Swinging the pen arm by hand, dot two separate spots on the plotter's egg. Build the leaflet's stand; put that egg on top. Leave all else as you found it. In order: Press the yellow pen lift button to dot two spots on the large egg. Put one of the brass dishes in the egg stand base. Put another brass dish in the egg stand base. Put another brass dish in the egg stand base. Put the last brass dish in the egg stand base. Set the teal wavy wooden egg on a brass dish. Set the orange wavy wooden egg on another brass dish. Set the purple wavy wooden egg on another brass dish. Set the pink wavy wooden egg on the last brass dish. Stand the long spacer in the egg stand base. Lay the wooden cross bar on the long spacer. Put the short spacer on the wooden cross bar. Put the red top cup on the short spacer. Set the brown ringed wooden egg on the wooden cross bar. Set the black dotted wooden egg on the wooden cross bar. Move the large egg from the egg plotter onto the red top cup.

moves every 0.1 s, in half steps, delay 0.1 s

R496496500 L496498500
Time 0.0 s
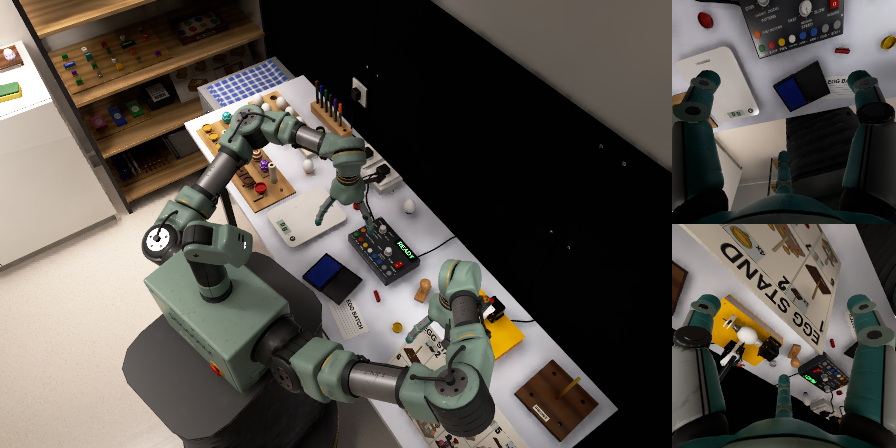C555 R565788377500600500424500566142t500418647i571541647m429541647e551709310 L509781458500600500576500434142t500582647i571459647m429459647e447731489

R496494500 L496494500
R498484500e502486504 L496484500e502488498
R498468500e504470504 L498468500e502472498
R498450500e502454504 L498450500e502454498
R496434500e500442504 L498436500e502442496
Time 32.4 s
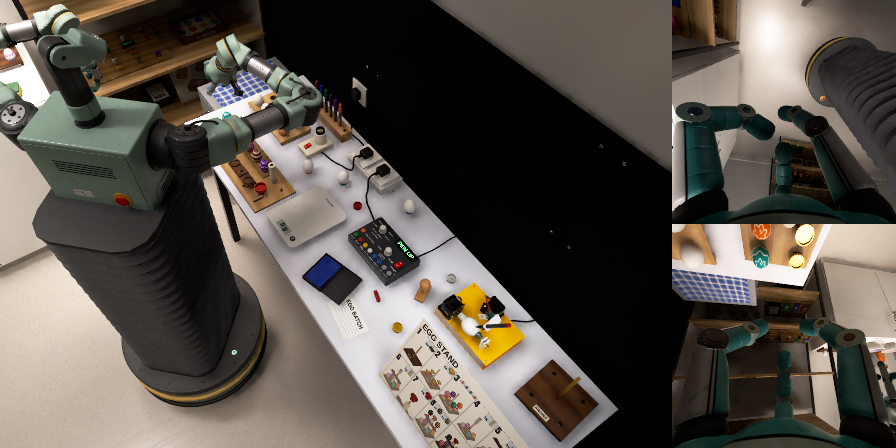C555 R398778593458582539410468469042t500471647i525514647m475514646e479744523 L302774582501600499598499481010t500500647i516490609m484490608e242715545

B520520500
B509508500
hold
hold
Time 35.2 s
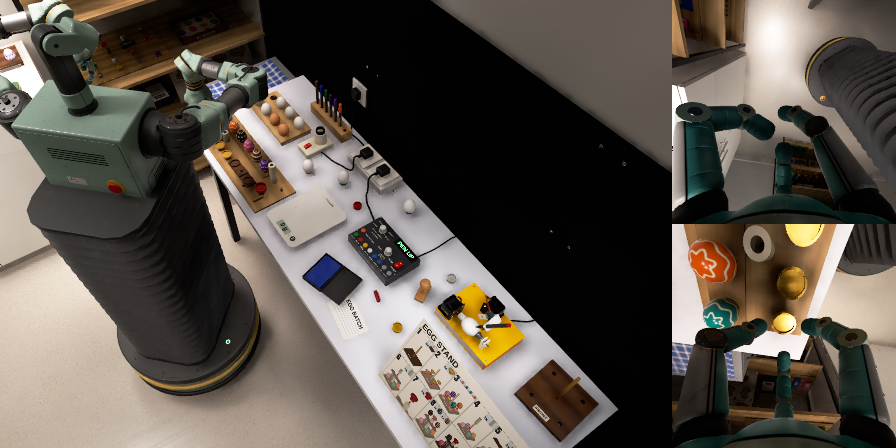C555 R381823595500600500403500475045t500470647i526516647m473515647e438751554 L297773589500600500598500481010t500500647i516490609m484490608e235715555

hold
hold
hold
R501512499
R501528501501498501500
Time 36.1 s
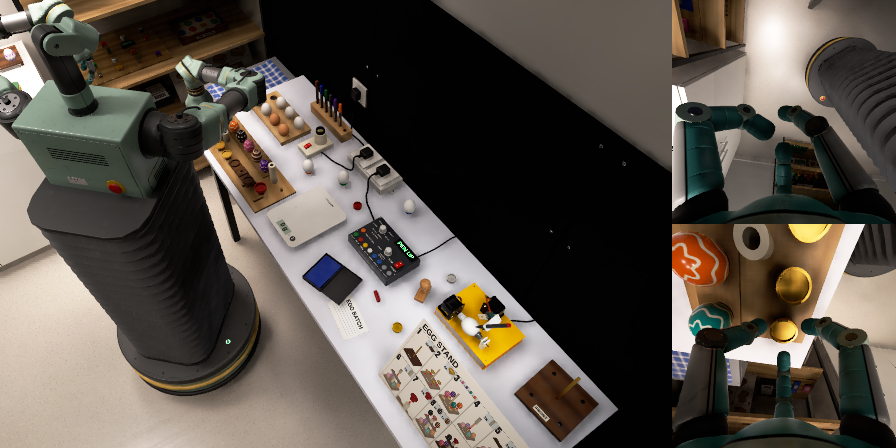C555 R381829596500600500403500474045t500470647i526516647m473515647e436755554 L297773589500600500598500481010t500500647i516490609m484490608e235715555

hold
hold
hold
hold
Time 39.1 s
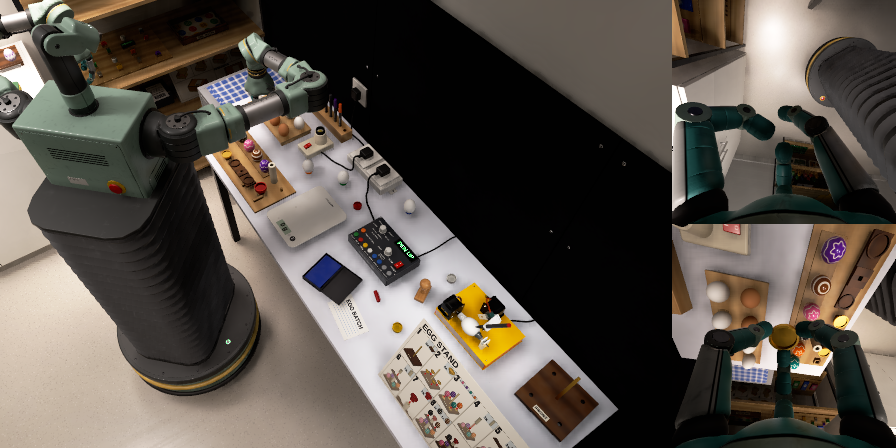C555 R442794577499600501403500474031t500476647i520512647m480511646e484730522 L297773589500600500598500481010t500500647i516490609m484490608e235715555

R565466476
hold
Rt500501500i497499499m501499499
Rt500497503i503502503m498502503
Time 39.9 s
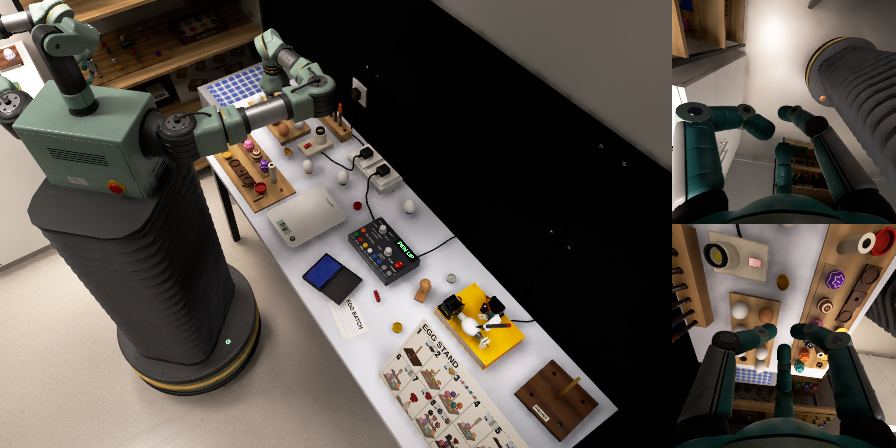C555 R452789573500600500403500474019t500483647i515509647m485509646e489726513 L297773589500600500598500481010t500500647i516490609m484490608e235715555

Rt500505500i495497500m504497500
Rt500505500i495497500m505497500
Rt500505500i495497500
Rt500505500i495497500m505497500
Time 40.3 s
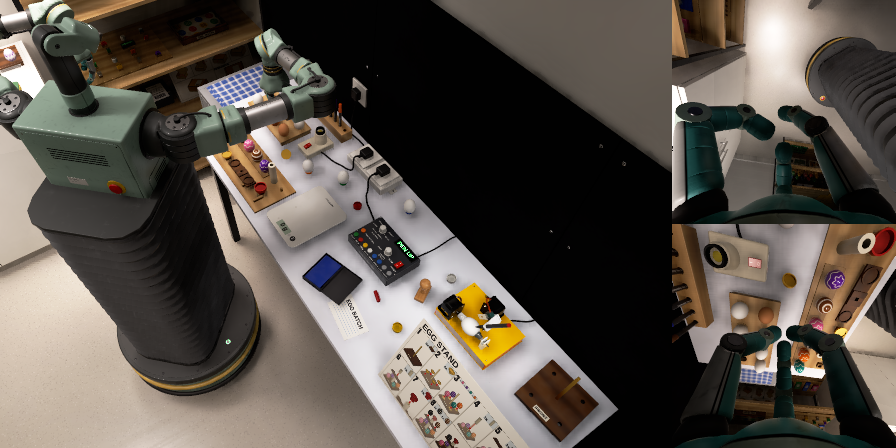C555 R452789573500600500403500474007t500489647i509505647m490506647e489726513 L297773589500600500598500481010t500500647i516490609m483490608e235715555

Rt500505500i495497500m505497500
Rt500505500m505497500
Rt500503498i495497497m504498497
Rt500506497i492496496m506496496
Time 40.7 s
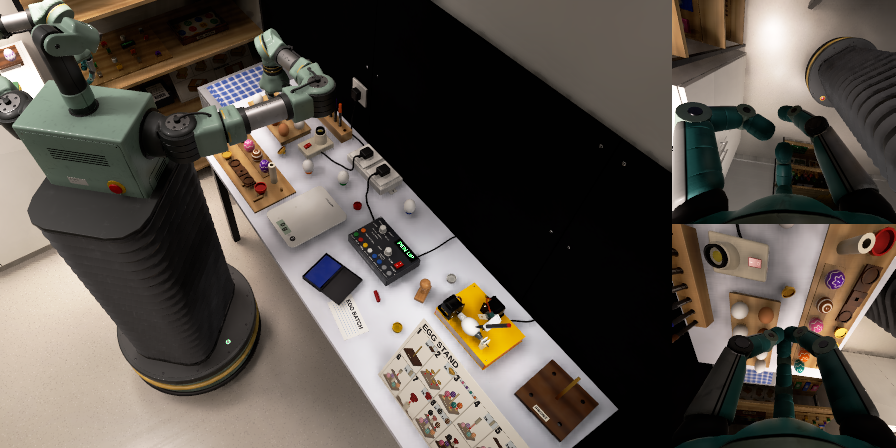C555 R452789573500600500403500474000t500492648i507504648m493504648e489726513 L297773589500600500598500481010t500500647i516490609m484490608e235715555

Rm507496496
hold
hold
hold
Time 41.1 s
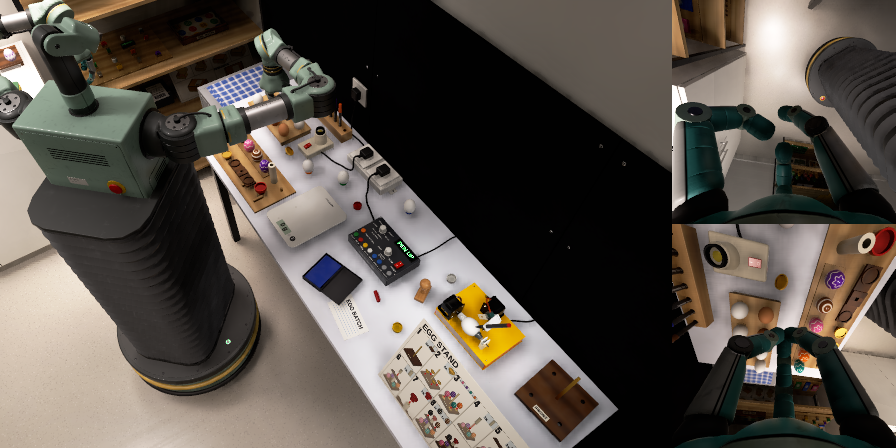C555 R452789573500600500403500474000t500493647i506504648m493504647e489726513 L297773589500600500598500481010t500500647i516490609m484490608e235715555

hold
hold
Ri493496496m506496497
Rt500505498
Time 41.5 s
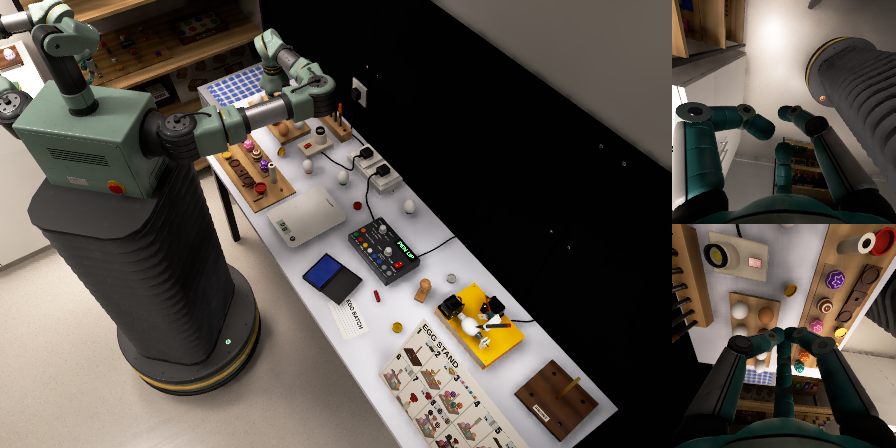C555 R452789573500600500403500474000t500493647i506504648m493504647e489726513 L297773589500600500598500481010t500500647i516490609m484490608e235715555

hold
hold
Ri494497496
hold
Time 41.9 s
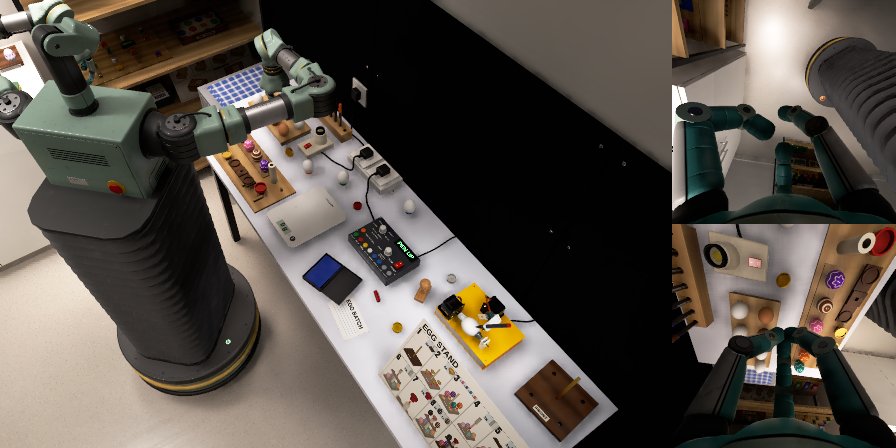C555 R452789573500600500403500474000t500493647i506504648m493504648e489726513 L297773589500600500598500481010t500500647i516490609m484490608e235715555

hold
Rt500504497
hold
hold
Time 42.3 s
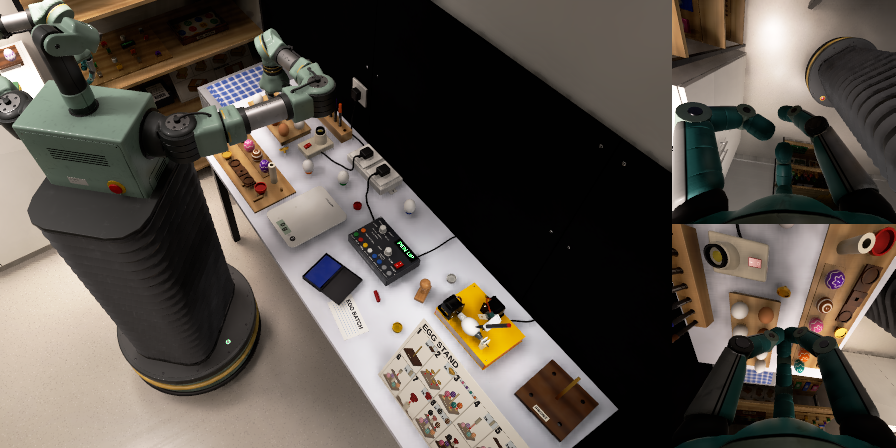C555 R452789573500600500403500474000t500493647i506504647m493504648e489726513 L297773589500600500598500481010t500500647i516490609m484490608e235715555

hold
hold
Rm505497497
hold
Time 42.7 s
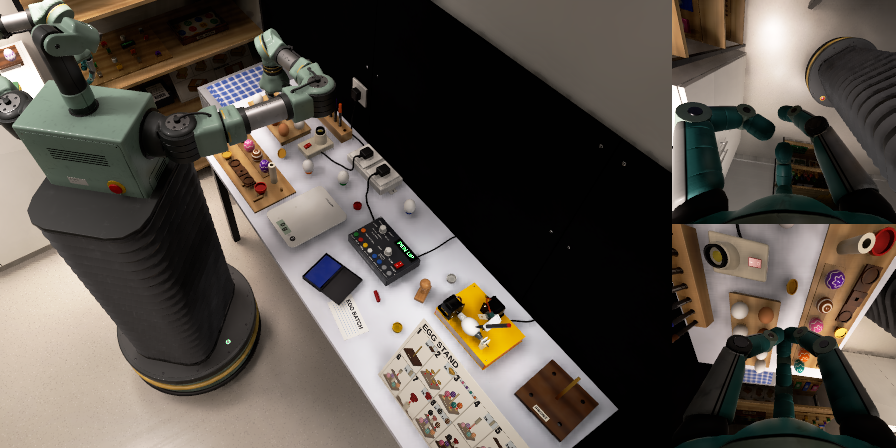C555 R452789573500600500403500474000t500492647i506504647m493504647e489726513 L297773589500600500598500481010t500500647i516490609m484490608e235715555

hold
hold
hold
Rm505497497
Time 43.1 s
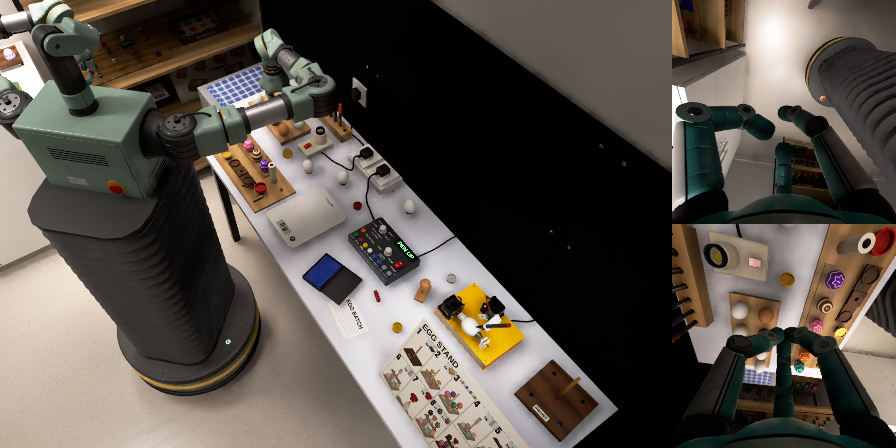C555 R452789573500600500403500474000t500492647i506504647m493504647e489726513 L297773589500600500598500481010t500500647i516490609m484490608e235715555

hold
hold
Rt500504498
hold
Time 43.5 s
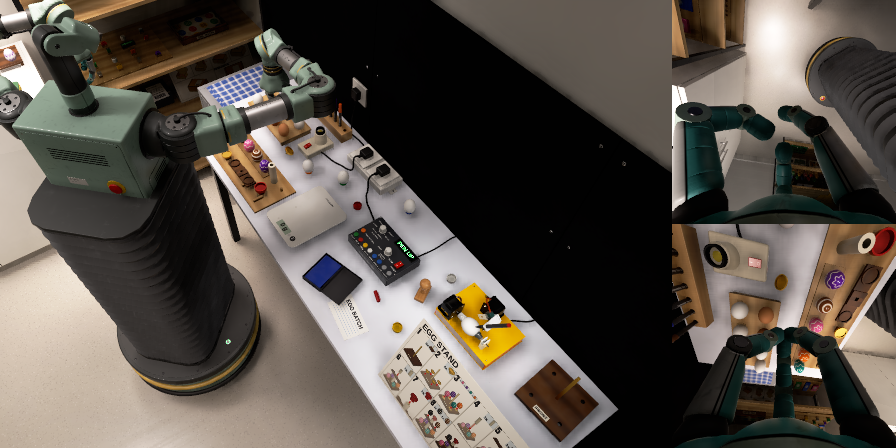C555 R452789573500600500403500474000t500493647i506504647m493504647e489726513 L297773589500600500598500481010t500500647i516490609m484490608e235715555

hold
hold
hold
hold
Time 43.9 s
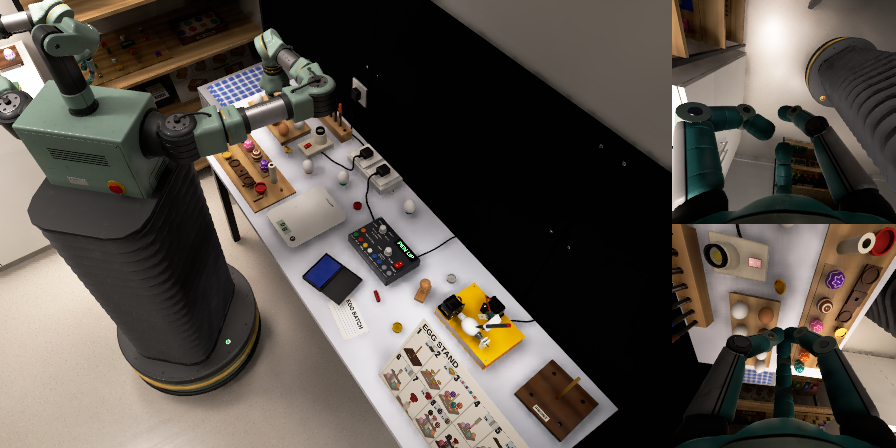C555 R452789573500600500403500474000t500492647i506504647m493504647e489726513 L297773589500600500598500481010t500500647i516490609m484490608e235715555

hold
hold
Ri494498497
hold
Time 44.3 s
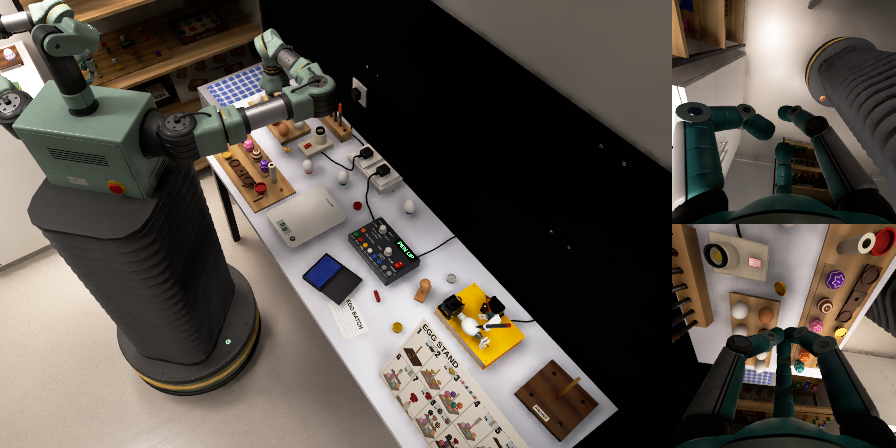C555 R452789573500600500403500474000t500492647i506504647m493504647e489726513 L297773589500600500598500481010t500500647i516490609m484490608e235715555

hold
R500512494503490497500t500502498i496499497m503498497
R500528492509478495500t500494500i504503499m496502499
R502552485513460491500t500486500i512507500m489506500
R504568480518446487500t500485500i514509500m487507500
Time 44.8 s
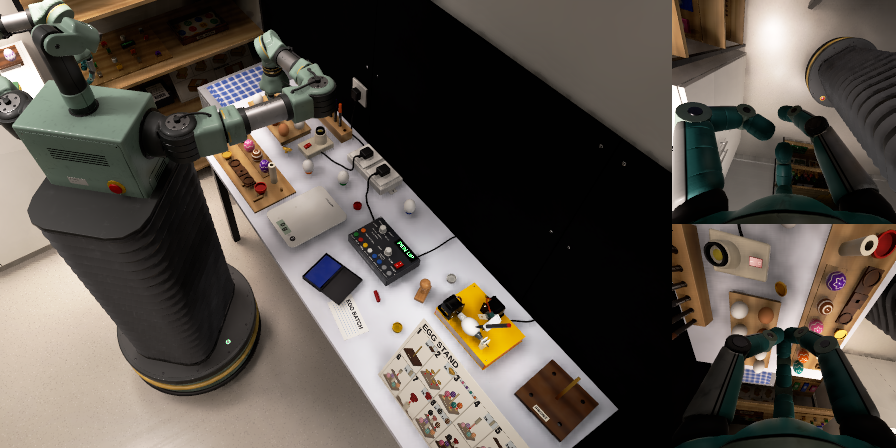C555 R452790573501600502404501471001t500491646i507504647m492504646e489726512 L297773589500600500598500481010t500500647i516490609m484490608e235715555

R504582478519438482500
R502588476519434480500t500496500i506503500
R502592476519432477500i502501500m498501500
R502592476519430477500i500499500
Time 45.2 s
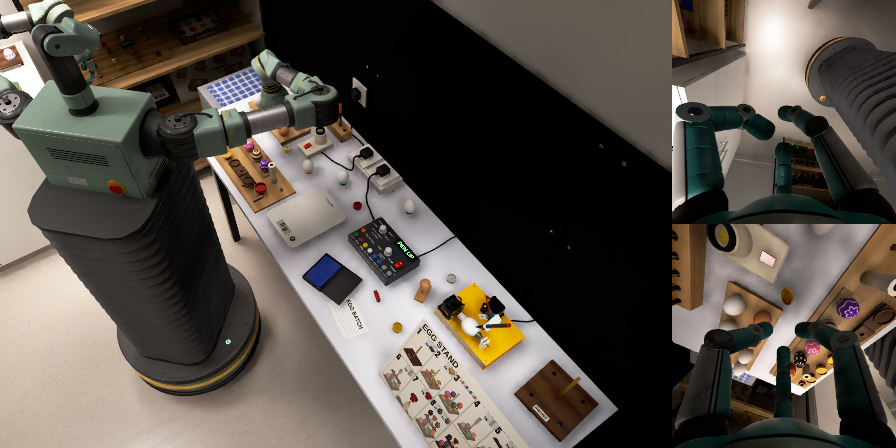C555 R453802571507599512418512444030t500477646i520512647m480510646e491731508 L297773589500600500598500481010t500500647i516490609m484490608e235715555

R501590477518432475500t500501500
R501588477517436474500
R501576480514450479500t500501500i499499500m501500500
R501564486509466486500
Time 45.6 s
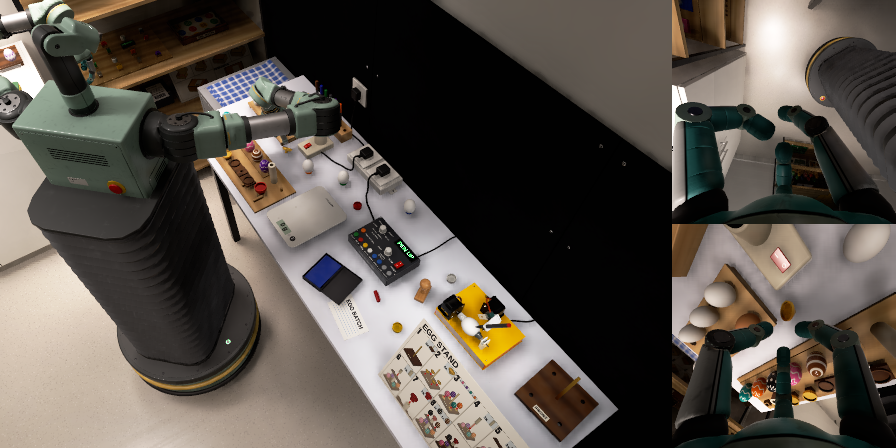C555 R454816568513596525445528421030t500477646i520512647m480511646e492737504 L297773589500600500598500481010t500500647i516490609m483490608e235715555

R500542492
R499522496502492496500
hold
hold
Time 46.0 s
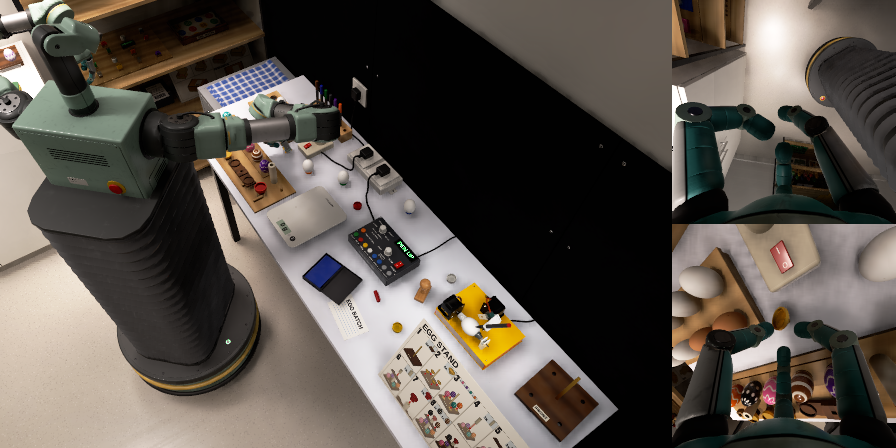C555 R454825567514594530459534415028t500478646i519511647m481511646e492741503 L297773589500600500598500481010t500500647i516490609m484490608e235715555

R500498497
hold
hold
R503512503e495504510
R504526507e492510515
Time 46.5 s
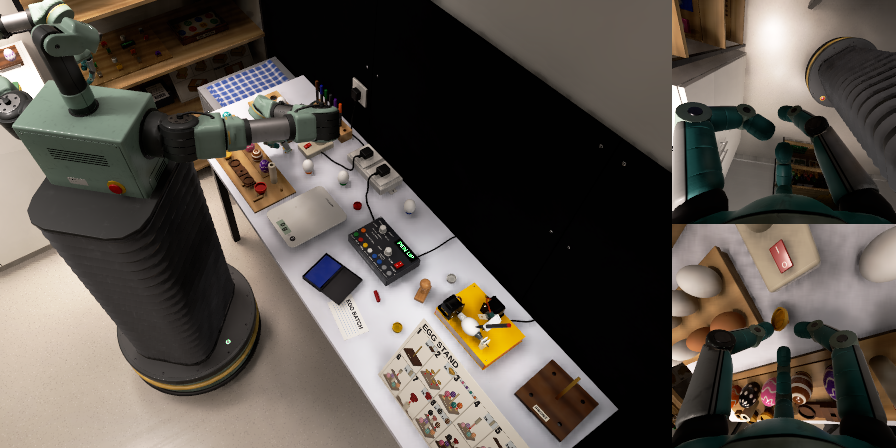C555 R454825567515594530459534415028t500478646i519511647m481511646e492742503 L297773589500600500598500481010t500500647i516490609m484490608e235715555

R507538513e489518518
R505542514503502500500e488524516
R505540514e489522515
R504534510
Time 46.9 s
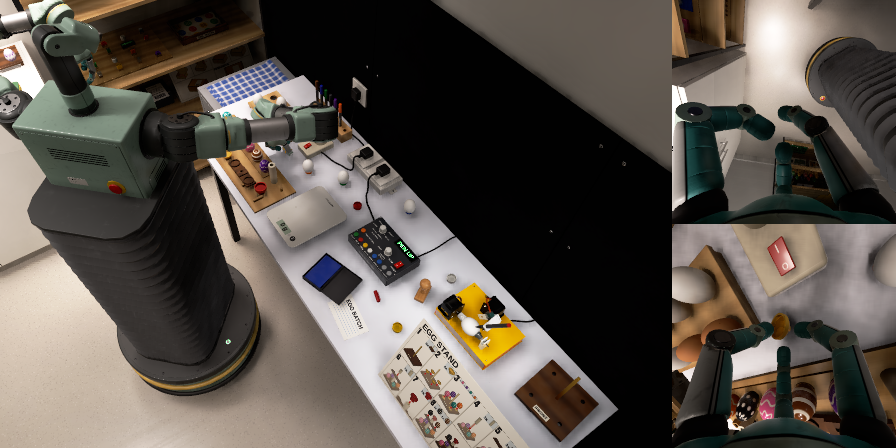C555 R455831569515594531459534415028t500478646i519511647m481511646e491743505 L297773589500600500598500481010t500500647i516490609m484490608e235715555

R503522506
hold
hold
hold
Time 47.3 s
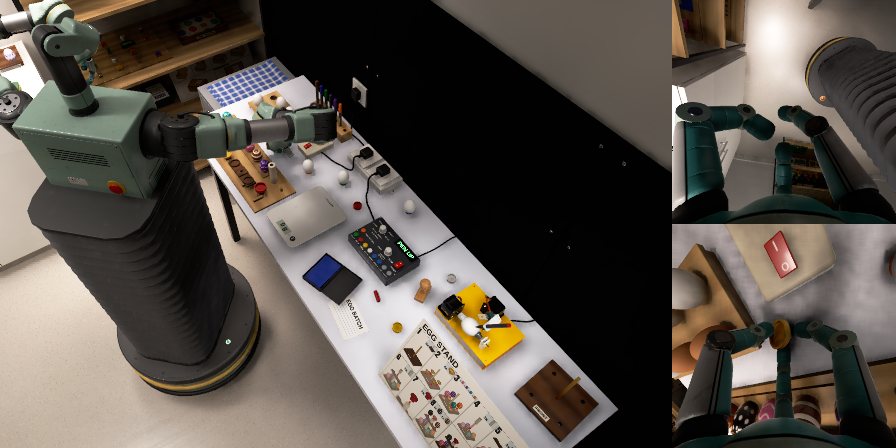C555 R456835570515594531459535416028t500478646i519511647m481511646e489746506 L297773589500600500598500481010t500500647i516490609m483490608e235715555

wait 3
Rt500505500i496497500m504498500
hold
Rt500505500i496497500m504498500
Rt500505500i495498500m504498500
